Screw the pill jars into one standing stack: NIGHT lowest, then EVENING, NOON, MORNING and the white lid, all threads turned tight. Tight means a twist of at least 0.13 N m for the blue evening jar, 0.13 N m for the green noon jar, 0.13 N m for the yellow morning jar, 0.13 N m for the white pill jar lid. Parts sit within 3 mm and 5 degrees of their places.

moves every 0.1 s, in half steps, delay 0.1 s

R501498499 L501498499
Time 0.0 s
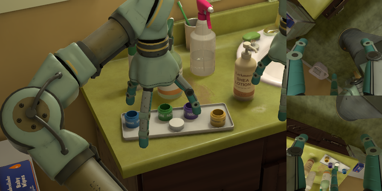C534 R569646467500600500402500481142t500418647i571541647m429541647e635608451 L498639443500600500598500520142t500582647i571459647m429459647e452606397

B504499496
B514496485
L503498500 B528492472
B538489462
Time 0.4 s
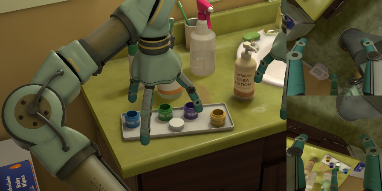C534 R572646469500600500401500483142t500418647i571541647m429541647e636608452 L500639446501600501598499517142t500582647i571459647m429459647e452606401

B542489459
B537490463
B526493474
B511496488
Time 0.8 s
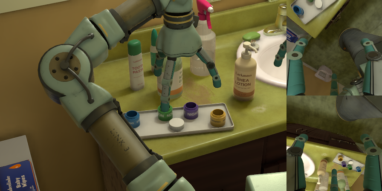C534 R586648488500600499400500494142t500418647i571541647m429541647e647609460 L513640473500600499600500507142t500582647i571459647m429459647e460606429

hold
hold
hold
hold
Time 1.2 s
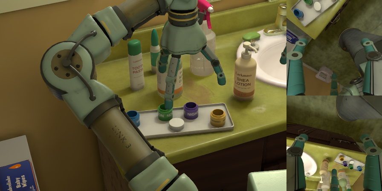C534 R587646485500600500400500494142t500418647i571541647m429541647e650608461 L514639470500600501600500506142t500582647i571459647m429459647e461606433

hold
hold
hold
hold
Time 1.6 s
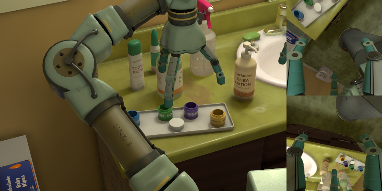C534 R588647487500600499400500495142t500418647i571541647m429541647e650609461 L514640473500600499600500506142t500582647i571459647m429459647e461606434

hold
hold
hold
hold
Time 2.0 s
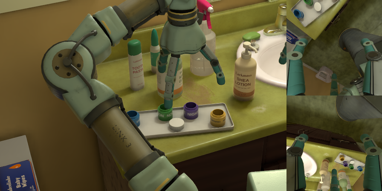C534 R588646486500600500400500494142t500418647i571541647m429541647e650608461 L514639472500600500600500506142t500582647i571459647m429459647e461606433

B504500500
B514500500
B525500500
B528500500
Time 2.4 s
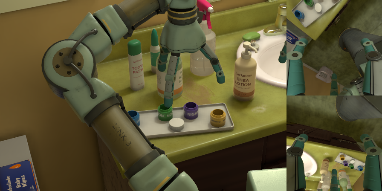C534 R588646488500600500400500494142t500418647i571541647m429541647e650608463 L514639474500600500600500506142t500582647i571459647m429459647e461606435

B521500500
hold
hold
hold
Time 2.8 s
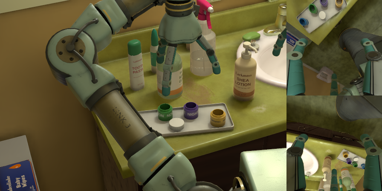C534 R587648499500600499400500494142t500418647i571541647m429541647e649608471 L513640485500600499600500506142t500582647i571459647m429459647e461606444

hold
hold
hold
hold
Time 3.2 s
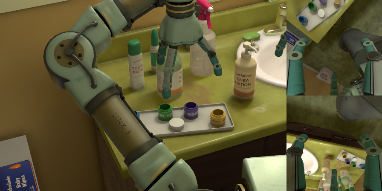C534 R587647497500600500400500495142t500418647i571541647m429541647e649609471 L513639482500600500600500506142t500582647i571459647m429459647e461606443

R502496496
hold
hold
hold
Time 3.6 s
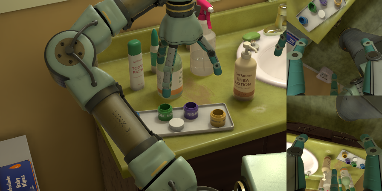C534 R587646496500600500400500494142t500418647i571541647m429541647e649608471 L513639482500600500600500506142t500582647i571459647m429459647e461606443

hold
L497506506500486500500t500497500i497502500m503502500
L493512510500468500500t500488500i490506500m510506500
L485522519500442500500t500488500i490506500m510506500
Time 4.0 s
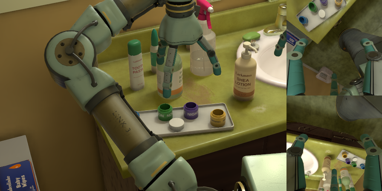C534 R587646497500600500400500494142t500418647i571541647m429541647e649608471 L513640483500600500600500509142t500580647i569460647m431460647e461606443

L479532527501420501500t500490500i490505500m510505500
L472542537501396501500t500493500i491505500m509505500
L467550544501380501500t500494500i490506500m510506500
L464552549500372500500t500495500i491506500m509506500
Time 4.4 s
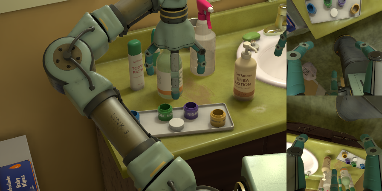C534 R587646496500600500400500494142t500418647i571541647m429541647e649608471 L509647489500600500579500561112t500566647i555468647m445468647e458612446

L462552551500370500500t500494500i491506500m509506500
L462552551500368500500t500493500i490506500m510506500
L464552549500368500500t500492500i490505500m510505500e492558529
L464552549501368501500t500492500i490505500m510505500
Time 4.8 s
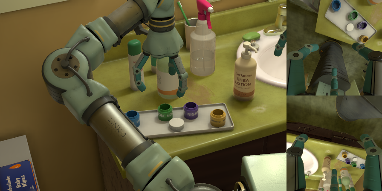C534 R587646497500600500400500494142t500418647i571541647m429541647e649608471 L503655497500600500526500597093t500559647i545474647m455474647e457618449

L464552549501368501500t500492500i490506500m510506500
L464552549501368501500t500492500i490506500m510506500
L464552549500368500500t500492500i496503500m504503500
L464552549500368500500t500489500i495503500m505503500
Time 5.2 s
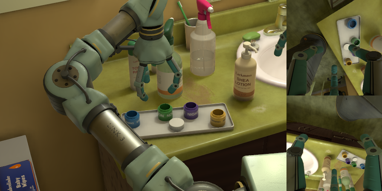C534 R587646497500600500400500494142t500418647i571541647m429541647e649608471 L496665506500600500444500583067t500548647i533481647m467481647e455629454

L464552549500368500500t500488500
L464554549501368501500t500496499i493504498m507504498
L465554548501368501500t500487496i481511493m519511493
L465556548501368501500t500496499i496502499m504502499e510538520
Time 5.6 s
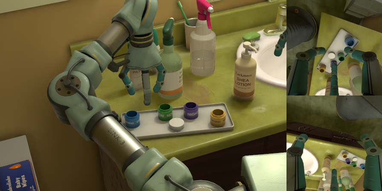C534 R587646497500600500400500494142t500418647i571541647m429541647e649608471 L490673514500600500405500531054t500539647i529483646m471484646e455636457

L467556547501368501500t500488498i491505497m509505497e513536520
L468558545501368501500t500503502i510494503m490494503
L470560541500370500500
L474556537500380500500e517544522
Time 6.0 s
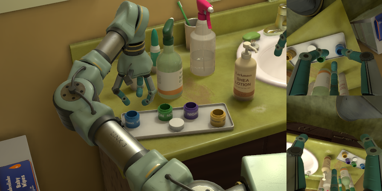C534 R587646496500600500400500494142t500418647i571541647m429541647e649608471 L484683522500600500410500457041t500532646i524487645m476487645e457642460

L479550530500394500500i505497501
L484538521501418501500
L490528512501442501500
L494516505501466501500e508510509
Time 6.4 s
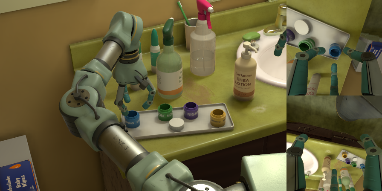C534 R587646497500600500400500494142t500418647i571541647m429541647e649608471 L480692528500600499452500412054t500536647i531482646m470483646e459650463

L500506503501482501500e506498503
hold
hold
hold
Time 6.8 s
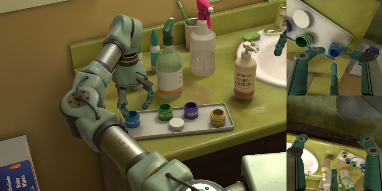C534 R587646496500600500400500494142t500418647i571541647m429541647e649608471 L480694528500600500459500409054t500536647i531482646m470483646e459650463

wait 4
L503494494
L503492494
hold
hold
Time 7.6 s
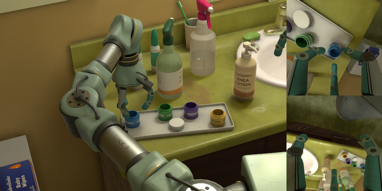C534 R587646497500600500400500494142t500418647i571541647m429541647e649608471 L480693528500600500459500409054t500536647i531482646m470483646e459649462

hold
L500512500
L499526501500500497500
L499542501
L499544499
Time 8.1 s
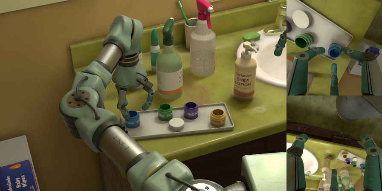C534 R587646496500600500400500494142t500418647i571541647m429541647e649608471 L480696528500600500459500409054t500536647i531482646m470483646e458652462

L500538497
L500526497
L501512499
hold
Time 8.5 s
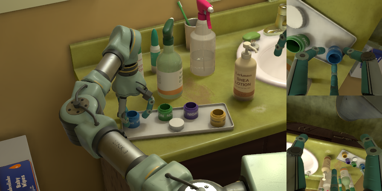C534 R587646497500600500400500494142t500418647i571541647m429541647e649608471 L480702528501600500459500409054t500536647i531482646m470483646e458655462

hold
Lt500496500i497502500m503501500
Lt500488500i490506500m509505500
Lt500492498i490506498m509505498
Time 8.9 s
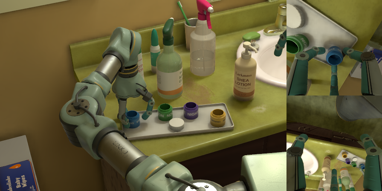C534 R587646496500600500400500494142t500418647i571541647m429541647e649608471 L480703529501600500459500409048t500532647i528484646m472484646e458656462

Lt500498500i499501500m501501500
Lt500495498i494503498m506503498
Lt500481493i479512490m521512490
Lt500470485i465520477m535520478
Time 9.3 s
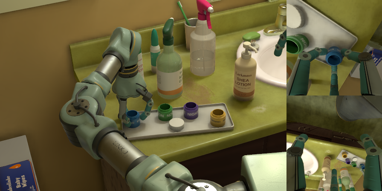C534 R587646497500600500400500494142t500418647i571541647m429541647e649608471 L480703529501600500459500409038t500526646i524486646m476486646e458656462

Lt500468482i462522472m538522472
Lt500469483i463522474m537521474
L502486496t500471484i465521475m536520475
L506472497500498500500i466521476
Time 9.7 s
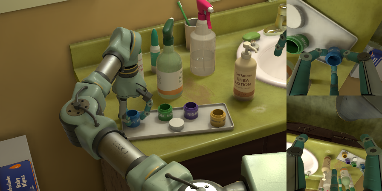C534 R587646497500600500400500494142t500418647i571541647m429541647e649608471 L480702529501600500459500409036t500525645i522486645m477487645e458655462

L527454500500494500500t500472485m535520476
L552442504500486500500
L585438509500480503500
L610442513500474503500i467520477m535519477
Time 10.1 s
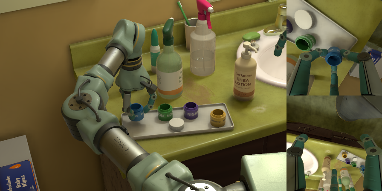C534 R587646496500600500400500494142t500418647i571541647m429541647e649608471 L484696529501600500463500407036t500525645i522486645m477487645e459652463

R503498497 L628456518499470501500
L638472520500468500500t500473486
L636488521501470499500
L628500521501472499500
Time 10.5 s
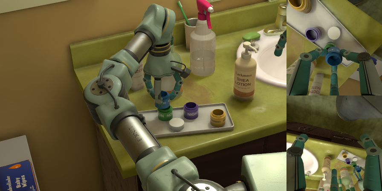C534 R587646496500600500400500494142t500418647i571541647m429541647e649608471 L505689532500600499479499402036t500525645i523486645m477487645e471648471

L601508516500478500500
L575508510500484500500
L542504505
L520502501
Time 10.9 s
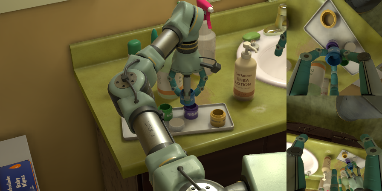C534 R587646497500600500400500494142t500418647i571541647m429541647e649608471 L522691535500600499492499400036t500525645i523486645m477487645e486649478

hold
L501498499
hold
hold
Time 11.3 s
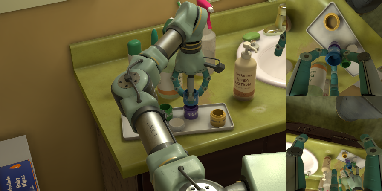C534 R587646496500600500400500494142t500418647i571541647m429541647e649608471 L523691536500600500492500400036t500525645i523486645m477487645e486649478

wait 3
L499498496
hold
hold
L499498496
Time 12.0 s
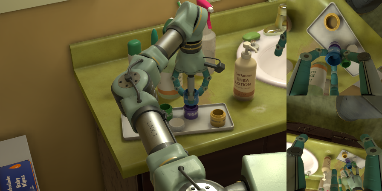C534 R587646496500600500400500494142t500418647i571541647m429541647e649608471 L523691536500600500492500400036t500525645i523486645m477487645e486649478

hold
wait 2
L500504497500494500500
L499512496500490500500
L499518496500488500500
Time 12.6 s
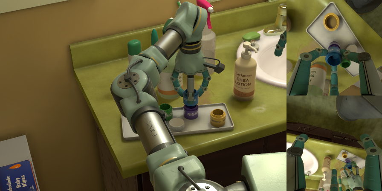C534 R587646496500600500400500494142t500418647i571541647m429541647e649608471 L523691535500600500493500400036t500525645i523486645m477487645e486649478

L499518496
L500514497
L500512497501504501500
L500508497501534501500
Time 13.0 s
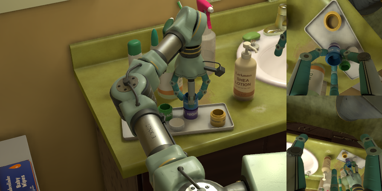C534 R587646496500600500400500494142t500418647i571541647m429541647e649608471 L523694535500600500498500400036t500525645i523487645m477487645e485652478

L499506496500570500500
L497506497500610500500
L497508497500636500500
L497508497500652500500
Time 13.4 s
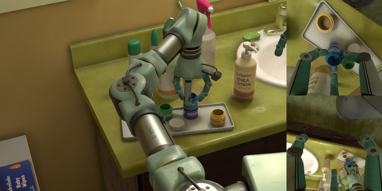C534 R587646496500600500400500494142t500418647i571541647m429541647e649608471 L523695535500600500459500409036t500525645i522486645m477487645e484650477

L497508497499656501500
L499508499499658501500e506490500
L499508499499658501500i467522478m536518476
L499508499500658500500
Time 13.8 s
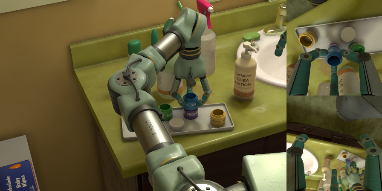C534 R587646496500600500400500494142t500418647i571541647m429541647e649608471 L522695535500600500404500473036t500525645i522486645m477487645e484647477

L499508499500658500500
L499508499500658500500
L499508499499658501500
L500508497499658501500
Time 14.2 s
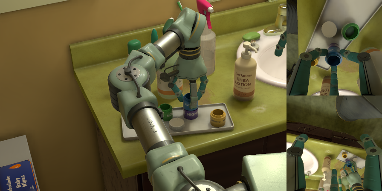C534 R587646496500600500400500494142t500418647i571541647m429541647e649608471 L522695535501600500413500549036t500525645i523487645m477486645e484644476

L500510497500658500500
L500510497500658500500
L500510497500658500500
L500512497500658500500
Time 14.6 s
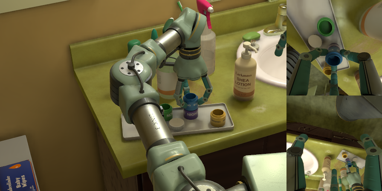C534 R587646496500600500400500494142t500418647i571541647m429541647e649608471 L523695536500600500484500599036t500525645i523487645m478486645e484640476

L500516497500658500500t500472485i466520477m535519476
L499520496500658500500
L499524496500658500500
L497528494500658500500e500512503
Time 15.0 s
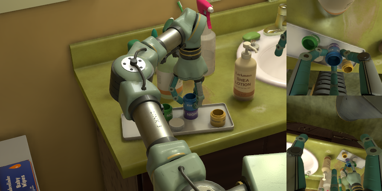C534 R587646496500600500400500494142t500418647i571541647m429541647e649608471 L523695536500600500567499574035t500525645i523487645m478486645e485638475

L497530494499658501500t500471484i465520475m535521476e501512501
L497534494499658501500e500516503
L497538494499658501500t500470484i464521475
L496540493499658501500i464522475m536521475
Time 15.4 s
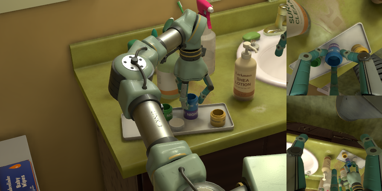C534 R587646496500600500400500494142t500418647i571541647m429541647e649608471 L523696535500600501599500484035t500524645i522486644m477487645e485636475

L496542493497656503500t500470484
L495540494497646503500
L495540494497634503500
L495540494496610501500
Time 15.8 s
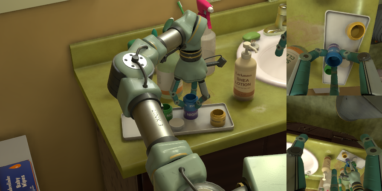C534 R588646496500600500400500494142t500418647i571541647m429541647e649608471 L523696535500600502552501415035t500524645i522486644m477487644e485635475

L495540494496588501500
L496540496496554501500
hold
L496540496496510501500
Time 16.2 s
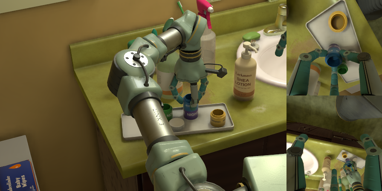C534 R588646496500600500400500494142t500418647i571541647m429541647e649608471 L523696535501600502510502400035t500524644i521485644m476487644e485634474

hold
hold
hold
L497524497497500500500t500484493i481513490m522511490
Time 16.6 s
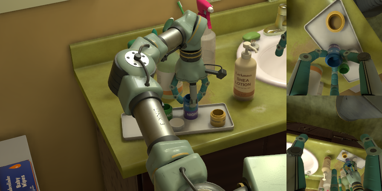C534 R588646496500600500400500494142t500418647i571541647m429541647e649608471 L523696535500600501506501400035t500524644i520484644m475488644e485634475

L499510496t500499500i499500500m501500500
L500504497497498500500t500502500i501500500m499500500
L500500497t500503500i502499500m499499500
L500498497t500503500i503499500m498499500
L499496496500496500500t500509501i508496501m494495501
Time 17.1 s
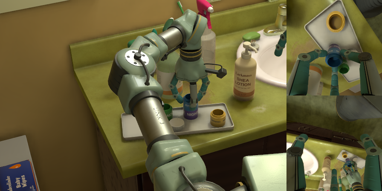C534 R587647497500600500400500494142t500418647i571541647m429541647e649608471 L523696535500600500507500400040t500526645i522483644m473487644e486633475

L499494499500476500500t500512502i511496502m492493502
L497490500500448500500i509498502m494495502
L499490501500422500500t500505501m497498501
L500494500500404500500
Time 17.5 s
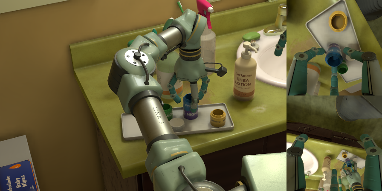C534 R587646496500600500400500494142t500418647i571541647m429541647e649608471 L523695535500600500523500403060t500538646i532480646m466481646e486633475

L500496500500396500500
L500498497500398500500t500496500i497502500m504501500
L500498497500426500500t500488500i490506500m510505500
Lm510505500
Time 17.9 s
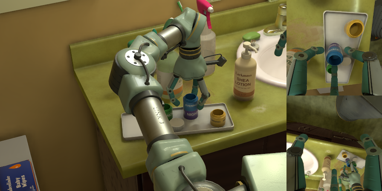C534 R587646496500600500400500494142t500418647i571541647m429541647e649608471 L523695536500600500572500431058t500537646i532481646m467481646e486634475

Lt500489500i490506500m510506500
Lt500492498i491506497m510506497
Lt500482492i478514488m523514488
L499502496500504500500t500472484i466520476m535520476
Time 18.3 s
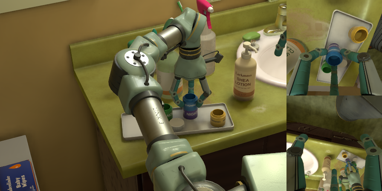C534 R587646496500600500400500494142t500418647i571541647m429541647e649608471 L523695536500600500579500439039t500527647i524486647m475486647e486634475

L497522494500528500500t500474486i468518479m532519479
L498540491500558500500t500475487i469517480m531518480
L498542491500584500500i469518480m531519480
L496540493499594501500t500474486i468520478m534519478
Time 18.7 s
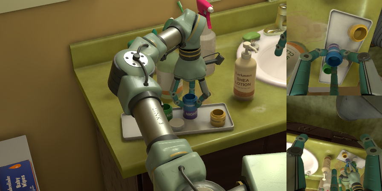C534 R587646496500600500400500494142t500418647i571541647m429541647e649608471 L523696535501600501567500426036t500524645i522486645m476486645e485634475

L496538496497588503500t500472485i466522476m536521476
L494536497497572503500t500472485i465523475m537521475
L494536497496546501500
L494536497497524500500t500472484
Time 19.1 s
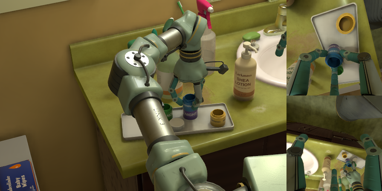C534 R588646496500600500400500494142t500418647i571541647m429541647e649608471 L523696535500600501530501405035t500524644i521485644m475487645e485634475

L494536497497510500500m538520474
hold
hold
L497522497t500478490i473518484m531516484
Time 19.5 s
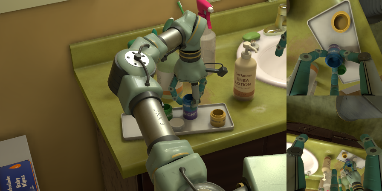C534 R588646496500600500400500494142t500418647i571541647m429541647e649608471 L523696535501600501521501402035t500524644i520485644m475487644e485634475

L499510499497500500500t500492497i490507496m512506496
L500504497t500501500i500500501m500500501
L500500497499498501500t500502500i501499500m499499500
L499498496t500502500i502498500m498499500
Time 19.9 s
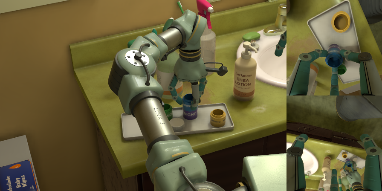C534 R587646497500600500400500494142t500418647i571541647m429541647e649608471 L523696535501600500521500402039t500526644i522484645m474487645e486633474

L499496496500494500500t500503500i503498500m497498500
L497486497500464500500t500510501i510496501m493495501
L496474498500428500500t500512502i510497502m493494502e504502502
L490460495500392500500t500509502m496496502
